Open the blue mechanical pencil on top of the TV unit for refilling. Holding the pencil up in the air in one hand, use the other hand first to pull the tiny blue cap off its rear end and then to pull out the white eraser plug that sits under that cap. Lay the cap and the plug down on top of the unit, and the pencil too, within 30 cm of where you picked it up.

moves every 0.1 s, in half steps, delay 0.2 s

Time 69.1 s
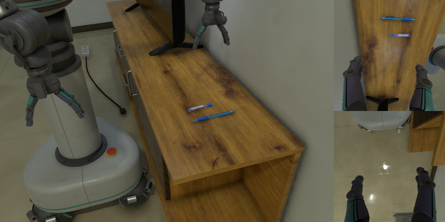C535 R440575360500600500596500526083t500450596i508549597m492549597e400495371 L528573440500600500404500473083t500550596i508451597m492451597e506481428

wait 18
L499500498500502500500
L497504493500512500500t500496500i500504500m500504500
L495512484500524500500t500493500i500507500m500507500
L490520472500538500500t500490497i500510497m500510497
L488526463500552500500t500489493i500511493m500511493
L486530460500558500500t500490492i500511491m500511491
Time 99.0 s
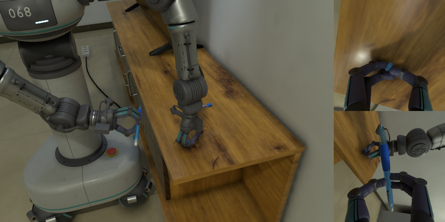C535 R480594376598521502521402494003t500491583i508505585m492505585e401543371 L509621386500600500579500561000t500506583i508491585m492503581e499526400

Lt500506501i500496500
Li500501500m500494501
hold
hold
hold
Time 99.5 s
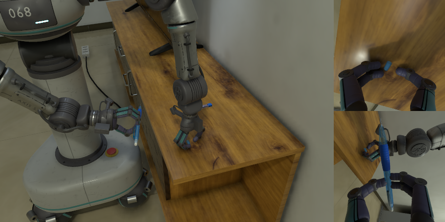C535 R480594376598521502521402494003t500491583i508505585m492505585e401543371 L509621386500600500579500561019t500515584i508483585m492486584e499526400

hold
L498486501
L500468500
L497442497
L495422491501498502500t500498500i500502500m500501500
L487414477504496505500t500498499
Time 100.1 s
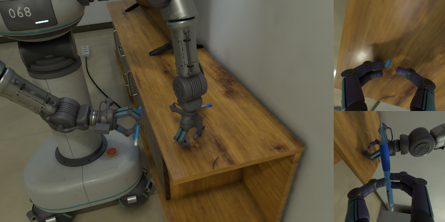C535 R480594376598521502521402494003t500491583i508505585m492505585e401543371 L509618386500600500579500561019t500516584i508485585m492486585e499523400

L476416458503494507500t500495498i500504499m500504499e472438500
L464430439504492512500t500499500i500501500m500501500e468462490
L455446426505490516500e471486483
Rt500519486i500482482m500482483 L451456421505488519500t500502501e472502479
L450462422505490519500e473512476
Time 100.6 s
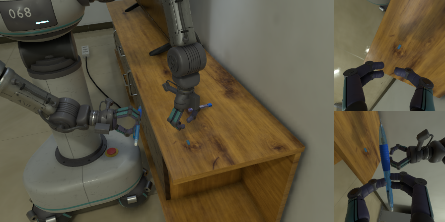C535 R480594376598521502521402494003t500491583i508505585m492505585e401543371 L503597375493600503576504565013t500512583i508488584m492488584e492506399

L447474438504492515500m500499500e471514474
L442488457503494510500e472510479
L440500477e473504483
L442508488501498502500
L453510497
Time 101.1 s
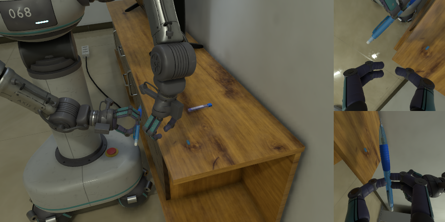C535 R480594376598521502521402494003t500491584i508505585m492505585e401543371 L490590359480598505570510571016t500514584i508487585m492487584e486508394

L466508499
L481504502
hold
L500500500
hold
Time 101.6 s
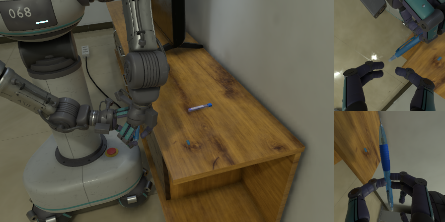C535 R480594376598521502521402494003t500491584i508505585m492505585e401543371 L479592358479598506569510572016t500514584i508487585m492487584e481508391

hold
L498508501
L497516503497500500500
L497520503
L497518503498502501500
L498512501
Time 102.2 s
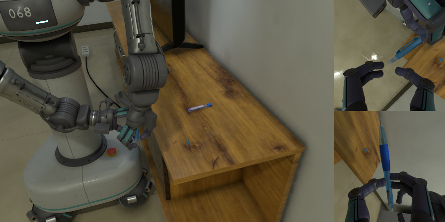C535 R480594376598521502521402494003t500491584i508505585m492505585e401543371 L479593358479598505569511571016t500514584i508487585m492487584e481509391

hold
hold
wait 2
L497500500t500498500i500501500m500501500
Lt500495500i500505500m500505500
Lt500495500
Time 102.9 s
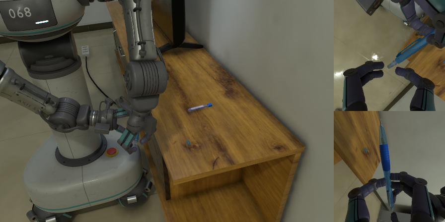C535 R480594376598521502521402494003t500491584i508505585m492505585e401543371 L479596358479598505570512571016t500514584i508487585m492487584e481511391

Lt500496500i500505500m500505500
Lt500497500i500505500m500505500
Lt500497500i500505500m500505500
Lt500497500i500505500m500505500
Lt500496500i500505500m500505500
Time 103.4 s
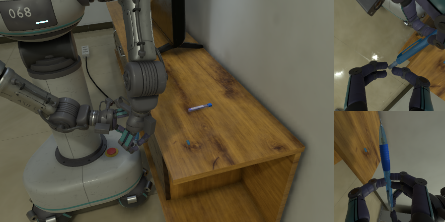C535 R480594376598521502521402494003t500491584i508505585m492505585e401543371 L478596358479598505570512571003t500508584i508494585m492494585e481511391

Lt500499498i500502499m500501499
Lt500494495i500505496m500504497
Lt500490490i500509492m500507494
Lt500489490i500510492m500508494
Lt500489492i500511493m500507496
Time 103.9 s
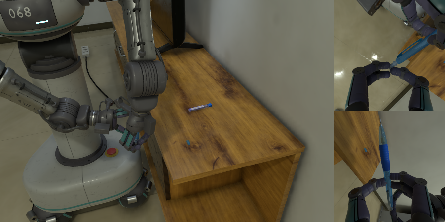C535 R480594376598521502521402494003t500491584i508505585m492505585e401543371 L478596358479598505570512571000t500506584i508496585m492498583e481511391

hold
Li500511494
Lt500490493i500512493m500506496
Li500513492
hold
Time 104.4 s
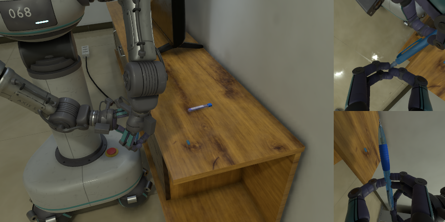C535 R480594376598521502521402494003t500491584i508505585m492505585e401543371 L478596358479598505570512571000t500504583i508496584m492502582e481511391

L501500494
L500500490
L500500487t500489491i500513491m500506495
L500500487
L500500484
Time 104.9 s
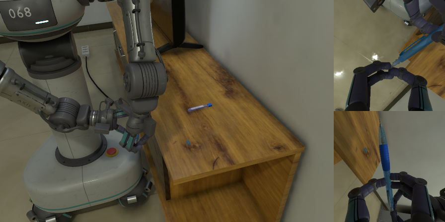C535 R480594376598521502521402494003t500491584i508505585m492505585e401543371 L478596357479598505570512571000t500504583i508497584m492502582e481512390

L499500483
L498500481
L499500483
L500500490
L499500496
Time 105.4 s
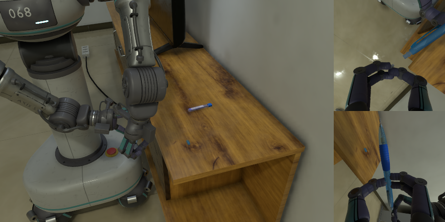C535 R480594376598521502521402494003t500491584i508505585m492505585e401543371 L478597352479598505570512571000t500504583i508497584m492503582e479516389

hold
hold
L516498500
L534500501t500490493i500512492m500504496
L557502503499500498500t500491494i500511493m500504497
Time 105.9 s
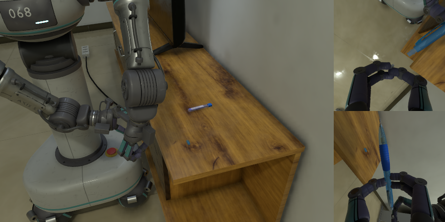C535 R480594376598521502521402494003t500491584i508505585m492505585e401543371 L478597351479598505570512571000t500504583i508497584m492503582e479516388

L574504509499500496500
L583514526499500493500m500503497
L584526543498500488500t500492494
L575536560496500485500
L561540572495500481500
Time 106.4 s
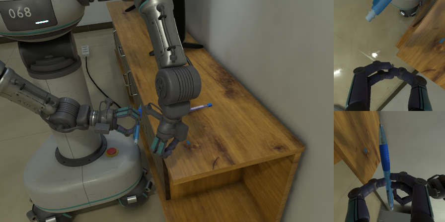C535 R480594376598521502521402494003t500491584i508505585m492505585e401543371 L496599355483598504570509571000t500504584i508497585m492503583e487519391

L551542572495500481500
L546544563496500483500
L532552543497500487500
L517554525
L505546509500500497500
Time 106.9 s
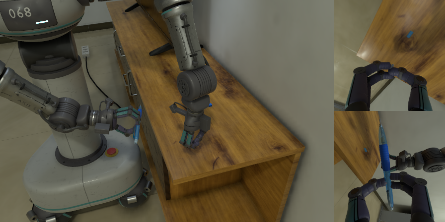C535 R480594376598521502521402494003t500491584i508505585m492505585e401543371 L511610372498600500571501571000t500504584i508497585m492503583e495520397

L503536503
L500526500
L500518500
Lt500493495m500503497
hold
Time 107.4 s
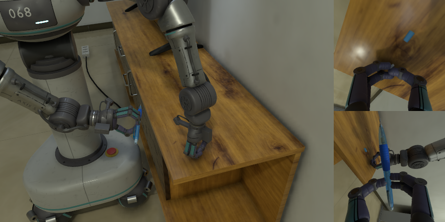C535 R480594376598521502521402494003t500491584i508505585m492505585e401543371 L512621375500600500571500571000t500504584i508497585m492503583e496529397

hold
Lt500496498i500506497m500502499
Lt500499500i500501500m500501500
Rt500519486i500482480 Lt500501500i500499500m500499500
hold
Lt500501499i500500499m500499499
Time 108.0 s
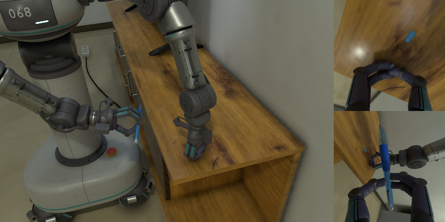C535 R480594376598521502521402494003t500491584i508505585m492505585e401543371 L512621374500600500571500571000t500505584i508496585m492502583e496530397

Lt500501499i500500499m500499499
Lt500504499i500496499m500495499
Lt500508500i500491499m500488500
Lt500509500i500490499m500486501
Li500493500m500488502
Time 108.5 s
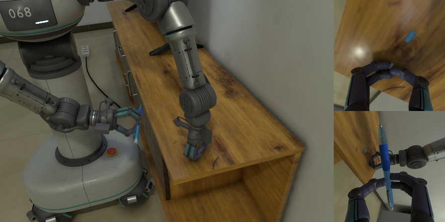C535 R480594376598521502521402494003t500491584i508505585m492505585e401543371 L512621374500600500571500571000t500507584i508494585m492500583e496530397

Lt500503500
hold
hold
hold
hold
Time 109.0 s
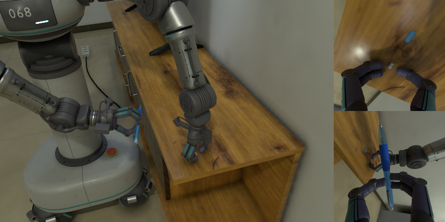C535 R480594376598521502521402494003t500491584i508505585m492505585e401543371 L512621374500600500571500571019t500515584i508485584m492486585e496530397

hold
L500484500
L500466500
L498438501500502500500
L494416502498506501500t500501500i500499500m500498500
L482406509498518504500
L471408518498534510500
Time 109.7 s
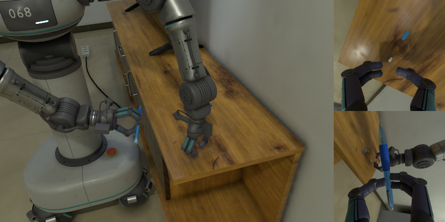C535 R480594376598521502521402494003t500491584i508505585m492505585e401543371 L512614374500600500571500570019t500515584i508485584m492486585e496523397

L460422524499548514500t500501500
L453442528500556516500
L449454529498560517500
L446460528498558517500
L441470525497552515500
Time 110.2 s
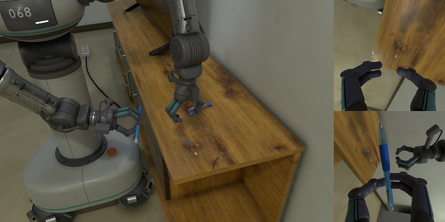C535 R480594376598521502521402494003t500491584i508505585m492505585e401543371 L504593379491600500590508543021t500517584i508484585m492484585e497502406

L435480522499542511500e487478506
L433494513499526508500e477484488
L435504506501512504500e474494477
L448510503e477498478
L463508502500502500500
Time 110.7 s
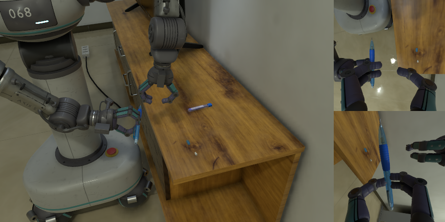C535 R480594376598521502521402494003t500491584i508505585m492505585e401543371 L487586385480598504598520502022t500517584i508484585m492484585e495495410

L480504501
hold
hold
hold
L497514500500498500500
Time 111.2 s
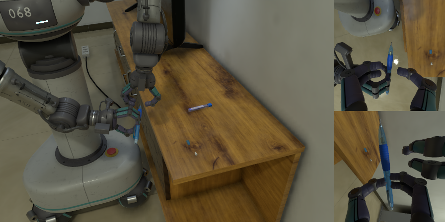C535 R480594376598521502521402494003t500491584i508505585m492505585e401543371 L479588385479598505598521500022t500517584i508484585m492484585e491495406

L494530499
L494536499
L494530499500498500500
L496518501
hold
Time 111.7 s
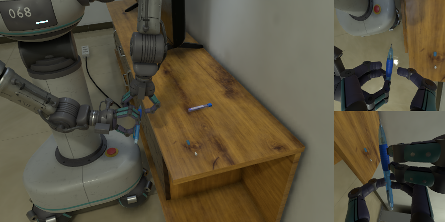C535 R480594376598521502521402494003t500491584i508505585m492505585e401543371 L478594385479598505598521501022t500517584i508484585m492484585e492499403

L500500500
Lt500498500i500501500m500502500
Lt500495500i500505500m500505500
hold
Li500505500m500505500
Lt500497500i500505500m500505500
Li500505500m500505500
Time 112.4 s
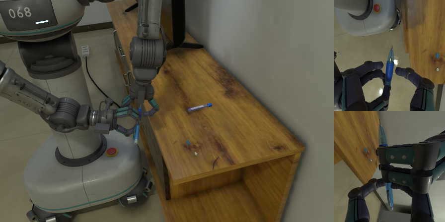C535 R480594376598521502521402494003t500491584i508505585m492505585e401543371 L478595385479598505598521502015t500513584i508487585m492487585e491501401

Lt500498500i500505500m500505500
Li500501500m500501500
Lt500498498i500502498m500502498
Lt500495496i500504497m500505497
Lt500492494i500507495m500507495
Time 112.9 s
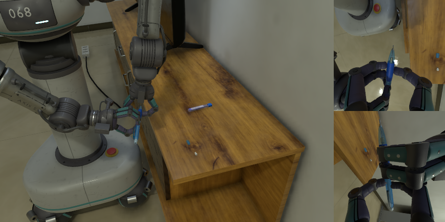C535 R480594376598521502521402494003t500491584i508505585m492505585e401543371 L478595385479598505598521502008t500511584i508492585m492492585e491501401

Lt500493495
Lt500493496i500508496m500508496
Li500507497
hold
Rt500515490i500485486m500485487
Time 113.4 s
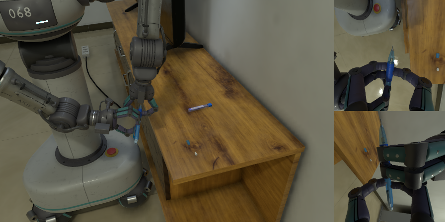C535 R480594376598521502521402494003t500491584i508505585m492505585e401543371 L478595385479598505598521502006t500510582i508493584m492492584e491501401

Rt500505497i500494496m500494496
Rt500499500i500499500m500499500
Ri500501500m500501500
Rt500500499
Rt500500499i500501500m500501500
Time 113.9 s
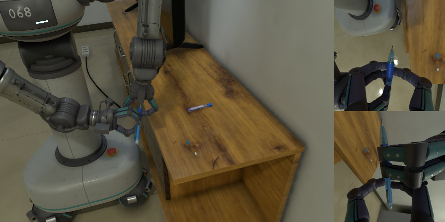C535 R480594376598521502521402494005t500489585i508506585m492505585e401543371 L478595385479598505598521502006t500510583i508493584m492493585e491501401

Rt500498499i500503499m500503499
Rt500494499i500509499m500509499
Rt500492499i500510499m500510499
Rt500495500i500508500m500508500
Rt500499500i500504500m500504500
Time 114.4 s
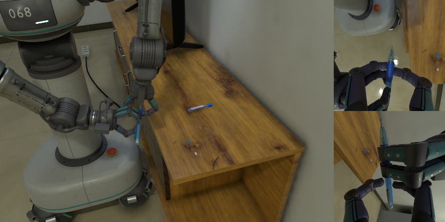C535 R480594376598521502521402494014t500485584i508511585m492511584e401543371 L478595385479598505598521502006t500510583i508493584m492493585e491501401

hold
hold
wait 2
R484496500
R467492501 L503500500
R443484500 L517500499
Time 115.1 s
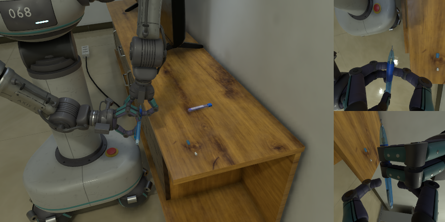C535 R480594376598521502521402494022t500483584i508517584m492517584e401543371 L478595385479598505598521502006t500510583i508493584m492493585e491501401

R425474499 L537502501500496500500
R419464499 L560508511502480496500
R425460499 L579518521501462492500
R443468500 L581526530504448489500t500493497i500508495m500507495
R462480500 L573530533504440486500
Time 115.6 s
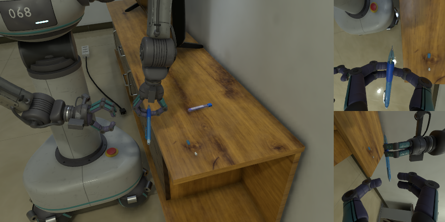C535 R464589375598521502521402494022t500483584i508517584m492517584e391535364 L485596386480598504598520508006t500510583i508493584m492493585e496502404

R482490499 L570530536504436486500
L570530536504434486500
L570532536504434486500i500506497
L566534534504436486500
L557542529503446487500
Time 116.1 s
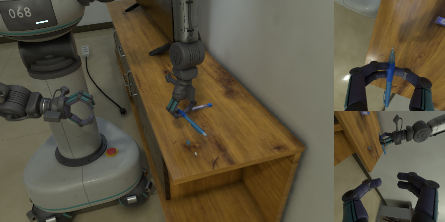C535 R455584375598521502521402494022t500483584i508517584m492517584e384529361 L505604395490600499581508558006t500510584i508493584m492493584e503508409

L543550522502460490500
L523552512501478494500
L505548503t500492495m500506498
L500534500
R498500501 L500522500
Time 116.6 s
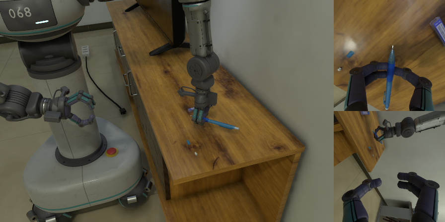C535 R455584375598521502521402494022t500483584i508517584m492517584e384529361 L518616402500600500550500587006t500510584i508493584m492493584e507519410

L499510498
hold
hold
hold
Lt500496497i500503498m500503498
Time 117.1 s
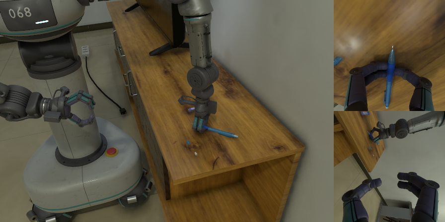C535 R455584375598521502521402494022t500483584i508517584m492517584e384529361 L518621401500600500549500587006t500510584i508493584m492493585e507525410

Lt500500499i500501500m500501500
Lt500501500i500499500m500499500
hold
Lt500501500i500499500m500499500
Li500499500m500499500
Lt500505500i500494500m500494500
Lt500507500i500492500m500492500
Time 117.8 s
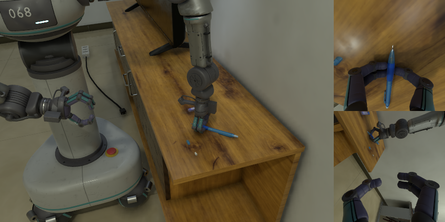C535 R455584375598521502521402494022t500483584i508517584m492517584e384529361 L518621401500600500549500587009t500512584i508492584m492492585e507524410

Lt500505500
Lt500502500
Lt500499500
Lt500499500
L500490500
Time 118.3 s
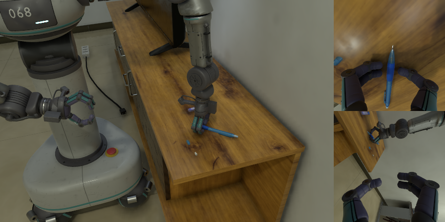C535 R455584375598521502521402494022t500483584i508517584m492517584e384529361 L518621401500600500549500587023t500518584i508484585m492484585e507524410

L500472500
L496446498t500503500i500497500m500497500
L487420493t500506500i500494500m500494500
L472408484t500506500i500494500m500494500
L456410474
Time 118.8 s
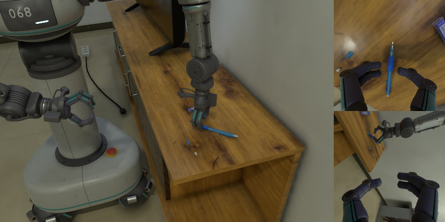C535 R455584375598521502521402494022t500483584i508517584m492517584e384529361 L518613401500600500550500587024t500518584i508483585m492483585e507519410

L456428474
L466450481
L478472489
L491488495
hold
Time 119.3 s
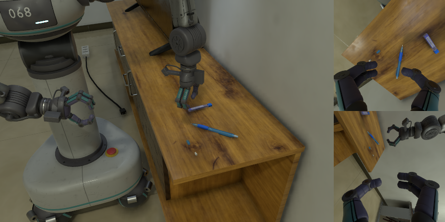C535 R455584375598521502521402494022t500483584i508517584m492517584e384529361 L508595395501600500549500587035t500523584i508477585m492478585e497499408

hold
hold
hold
hold
hold
